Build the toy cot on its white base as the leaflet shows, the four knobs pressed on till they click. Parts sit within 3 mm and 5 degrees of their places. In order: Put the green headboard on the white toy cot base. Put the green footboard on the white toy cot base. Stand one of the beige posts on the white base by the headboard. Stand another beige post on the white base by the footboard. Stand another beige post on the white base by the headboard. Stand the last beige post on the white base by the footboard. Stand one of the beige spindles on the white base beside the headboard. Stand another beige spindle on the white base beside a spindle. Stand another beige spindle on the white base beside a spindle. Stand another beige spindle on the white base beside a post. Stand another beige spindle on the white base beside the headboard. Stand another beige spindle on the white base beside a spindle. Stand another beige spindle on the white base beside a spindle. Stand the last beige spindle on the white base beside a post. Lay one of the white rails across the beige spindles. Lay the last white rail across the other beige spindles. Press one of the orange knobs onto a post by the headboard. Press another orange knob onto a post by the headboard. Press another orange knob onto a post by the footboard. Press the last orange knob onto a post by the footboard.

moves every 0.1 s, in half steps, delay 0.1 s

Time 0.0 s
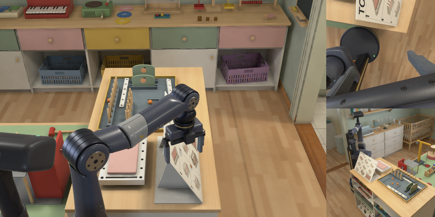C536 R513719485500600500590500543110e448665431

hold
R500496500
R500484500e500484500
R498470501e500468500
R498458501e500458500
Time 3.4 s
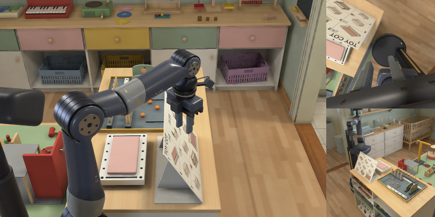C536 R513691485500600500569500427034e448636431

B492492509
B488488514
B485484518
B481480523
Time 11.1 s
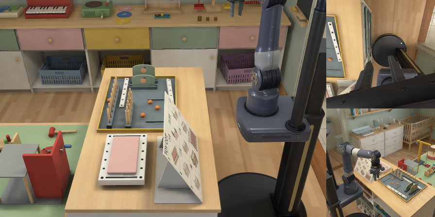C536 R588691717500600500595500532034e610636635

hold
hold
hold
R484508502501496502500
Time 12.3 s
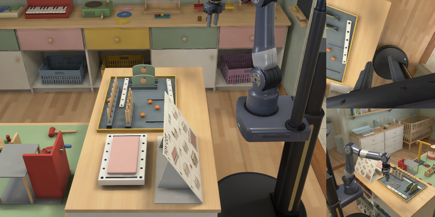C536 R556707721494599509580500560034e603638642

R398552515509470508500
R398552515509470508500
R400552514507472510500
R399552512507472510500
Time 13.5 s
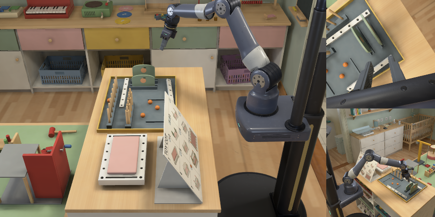C536 R490743729468594509528500596034e569658667

R405556510503472510500
R406558509501474512500
R416556509501476512500
R442548507502484509500
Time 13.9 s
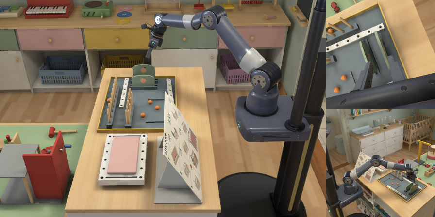C536 R470755731460592503508501600034e556675675

R468536504501490504500
R490516503
hold
R503496500
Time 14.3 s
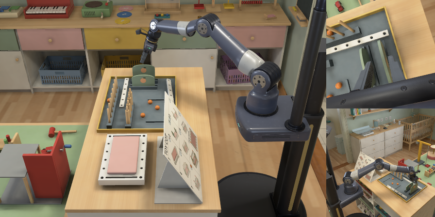C536 R463762732458591500502500600034e550686678

hold
R502498499
hold
R503496498
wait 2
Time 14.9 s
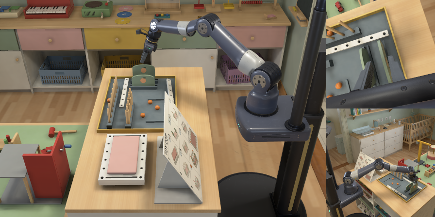C536 R463762732458591501502500600034e550686678

hold
R502508499
R502520499
R501534502
R500542503
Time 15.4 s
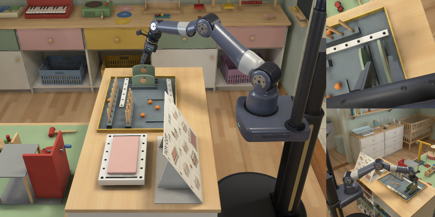C536 R463764732458591501502500600034e550687678

R500544503
R501542502501498502500
R501536502
R501526502
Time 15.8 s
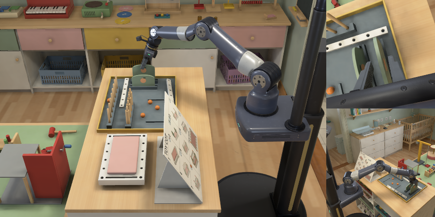C536 R463774732458591500501500600034e548692680

R502512499
R502502499
hold
hold
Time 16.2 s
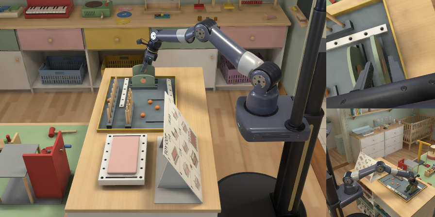C536 R463778733457590501501500600034e548694681

R502498499500500500466
hold
hold
hold
hold
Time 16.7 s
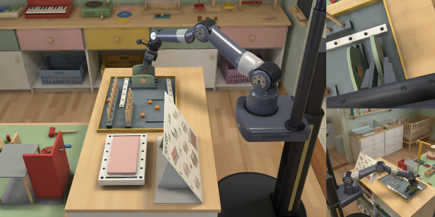C536 R463778733458591500501500600010e548694681

hold
R502490499
R502458499
R502422496
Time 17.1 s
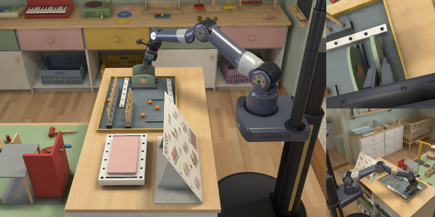C536 R463777733458591500501500600007e548694681

R502404483
R502402466
R498414441
R496426420499500498500
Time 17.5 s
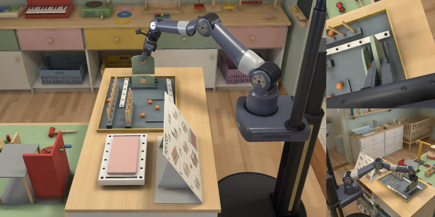C536 R463759729457590501501500600007e551683676

R495442405
R494456401
R494466394497500500500
R494472394
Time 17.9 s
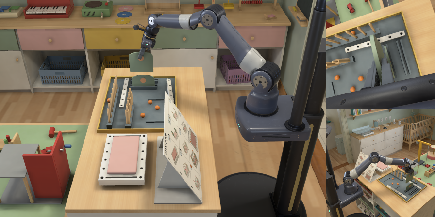C536 R461746710458591500501500600007e554669665

R494478394
R493482389499498498500
R493486392496500498500
R493488392
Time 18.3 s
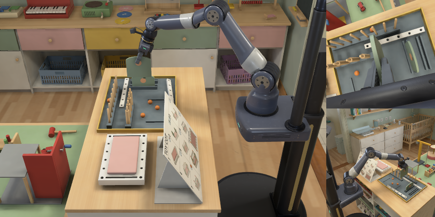C536 R459742687459591499501501600007e556660652

R494492391
R493494389499498498500
R493496392
R493498392
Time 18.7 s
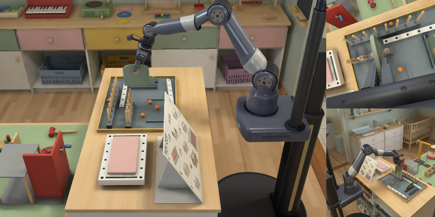C536 R458740663459591498501503600007e557656641

R493500389497500500500
R494502391
R494504391
R494504391497500500500
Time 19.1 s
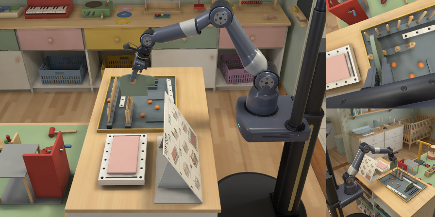C536 R456741639460592497501504600007e557654632

R493506392
R493506392
R493508392499500498500
R494508394
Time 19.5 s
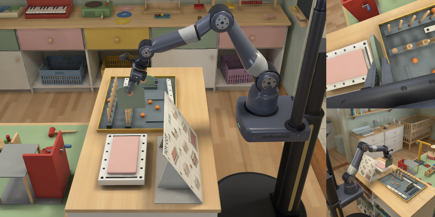C536 R454742615460592496501505600007e556655622

R494510394497500500500
R494512394
R492514395
R494514394497500500500
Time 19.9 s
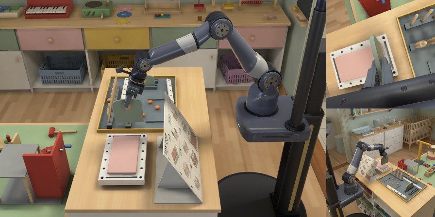C536 R453745592461592495501506600007e552659612

R494516394
R494516394
R494518396497498500500
R492520395
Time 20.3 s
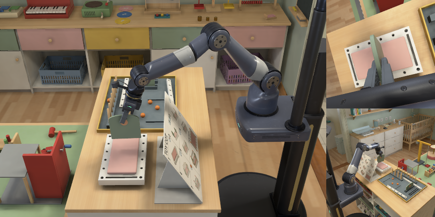C536 R451749568462592494502507600007e548667600

R494524396
R495526398497500500500
R494530401
R494534414
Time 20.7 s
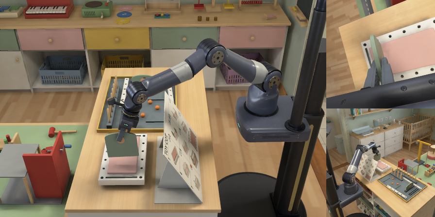C536 R449755545463593493501508600007e544679588

R496534442
R498528471
R501516492
hold
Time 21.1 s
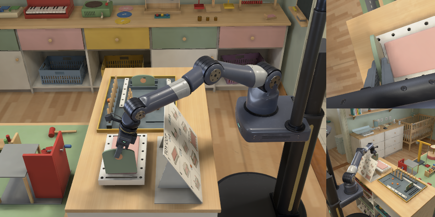C536 R448762531463593493501508600007e541692580

hold
R502496503
R502498503
R501504502
R500510500
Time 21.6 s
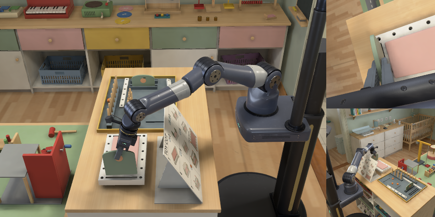C536 R448763531463592492501509600007e541692580

R500508500
hold
hold
hold
hold
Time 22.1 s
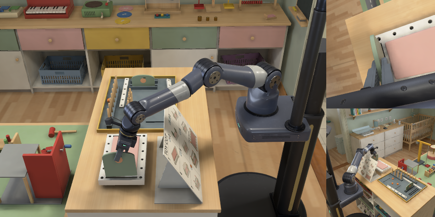C536 R448765530463592492501509600007e540694580

R504496505
hold
R502496506
hold
hold
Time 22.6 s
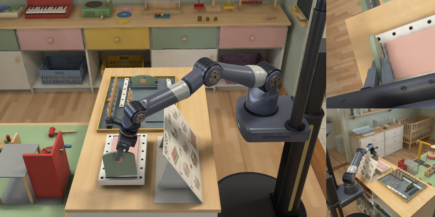C536 R448765531463592492501509600007e540693580

hold
R503500500
R503504500499498498500
R503508500
R501508502
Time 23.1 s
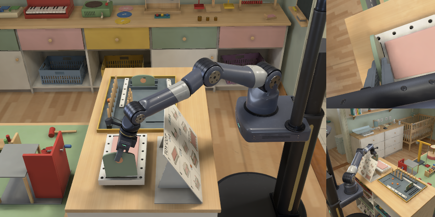C536 R448766531464593492500509600007e540693580

R502506503
R501504504501500502500
R501502504503500500500
R498502501506500501500
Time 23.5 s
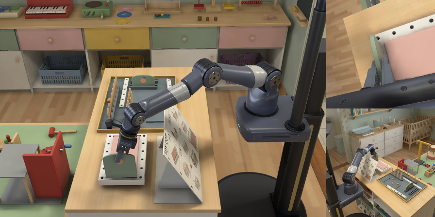C536 R448768531463593492500508600007e540694580

R497504500507500502500
R502506499507500502500
R503504498508500504500
R506506498506500505500
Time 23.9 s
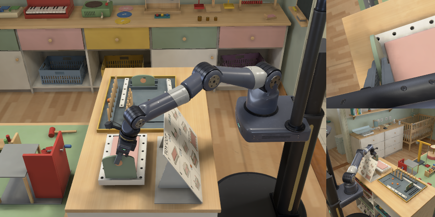C536 R447769530462592496500504600007e540697578

R506506498505500506500
R507506500504500505500
R506506501502500503500
R504508502501500502500
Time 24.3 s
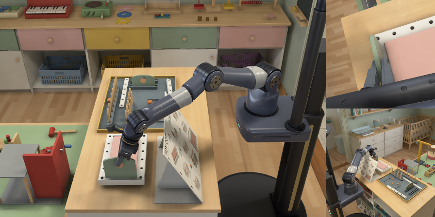C536 R448771529459591499500501600007e541697576

R501506502
R504508502
R504506502
hold
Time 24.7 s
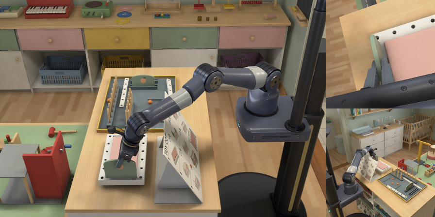C536 R449773529458591499500500600007e541698576

hold
R501500502500500500527
hold
hold
hold
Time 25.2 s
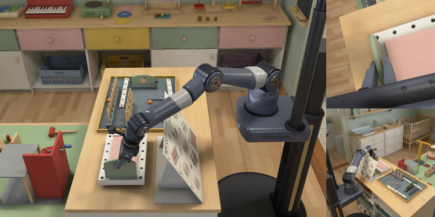C536 R448774529458591500500500600018e541698576

hold
hold
R502484503
R502448503
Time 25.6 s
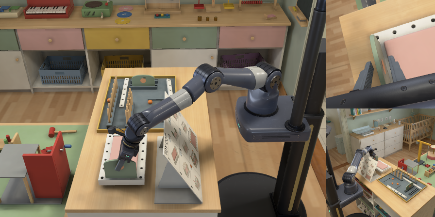C536 R448774529458591500500500600034e541698576

R504422515
R506428551500500497500
R510454585501500494500
R511474605501500494500
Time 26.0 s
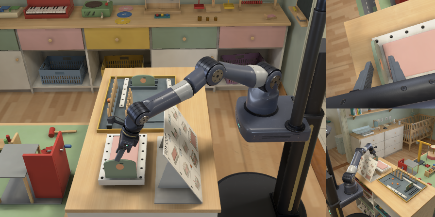C536 R449761534459591500500500600034e543689580

R513486611501500494500
R513494611500500493500
R513496611500500493500
R513498611501500494500
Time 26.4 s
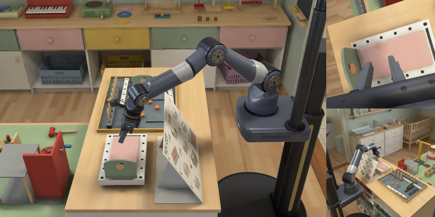C536 R451758556463593500499500600034e545675592

R513498611501502494500
R514500613500502493500
R512500614500500493500
R513502611501500494500
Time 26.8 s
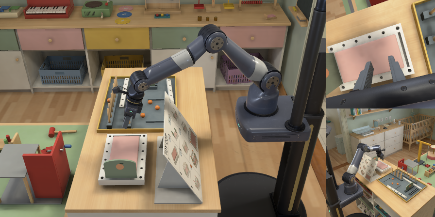C536 R453758581467594500500500600034e546667604

R511504610501500494500
R511504610501500494500
R511504610501500494500
R513504609500500493500
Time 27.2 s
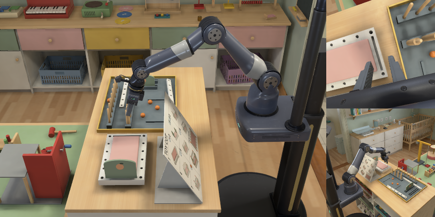C536 R455759605471596500500500600034e547664616

R514506610
R513506611501500494500
R513506611501502494500
R511506610501502494500
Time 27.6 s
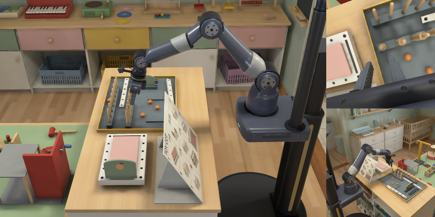C536 R457760629475597500500500600034e546664627

R513508609501500494500
R511508610501500494500
R512508607501500494500
R512510607501500494500
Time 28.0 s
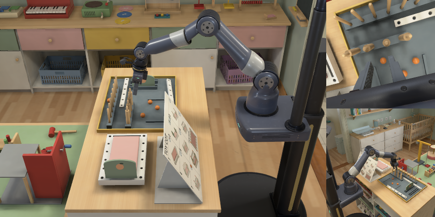C536 R459762653480598500500500600034e545666638

R513510611501500494500
R513510609501500494500
R513510609501500494500
R512512607501502494500
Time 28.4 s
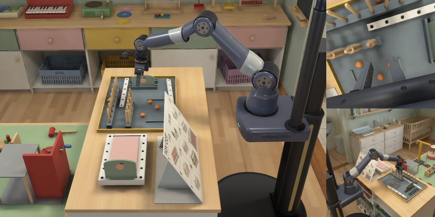C536 R461765676484599500500500600034e543672650

R512514607501502494500
R511516610501500494500
R511518605501500494500
R511524600501500494500
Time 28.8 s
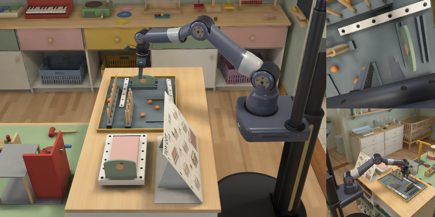C536 R463768700489599500500500600034e541684663

R511534583
R507550545500500497500
R503560513
R500554500
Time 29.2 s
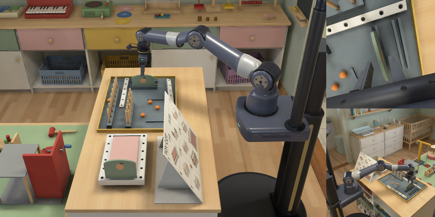C536 R464776717492600499500501600034e539700672

R502538499
R502520499
hold
hold
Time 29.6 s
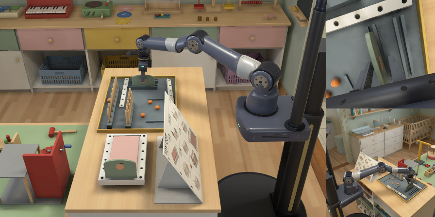C536 R464785717492600500500500600034e538705673

hold
hold
R503498498
R504498495
hold
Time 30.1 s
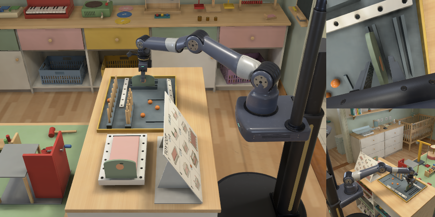C536 R464785717492600500500500600034e538705673

hold
hold
R502498499501500502466
hold
hold
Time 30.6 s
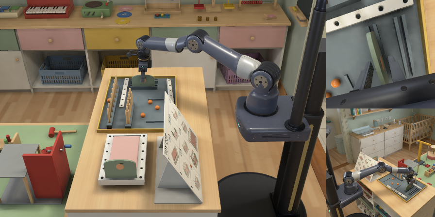C536 R464785717492600500500500600031e538704673

hold
hold
hold
R503486500
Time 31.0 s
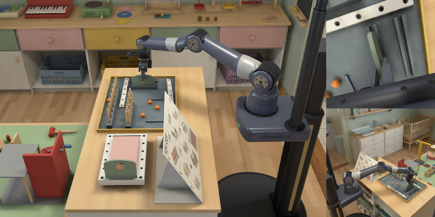C536 R464785717492600500500500600008e538704673

R503452500500500500500
R502418496
R501402484
R498406464499500498500
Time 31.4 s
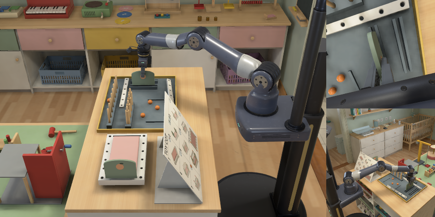C536 R464776717491600500500500600007e539699672

R494420436
R490436415
R490448402499500498500
R490458399496500498500
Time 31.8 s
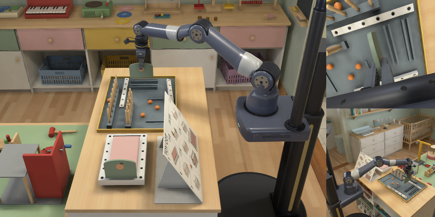C536 R463759704492600500500501600007e541686664

R489464400
R489468397
R489474395499500498500
R488478393496500498500
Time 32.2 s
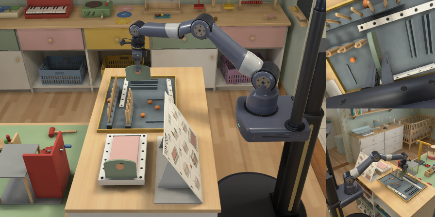C536 R460752682493600498501502600007e542676653

R488482393
R488484393497498500500
R488488393498498497500
R487492394
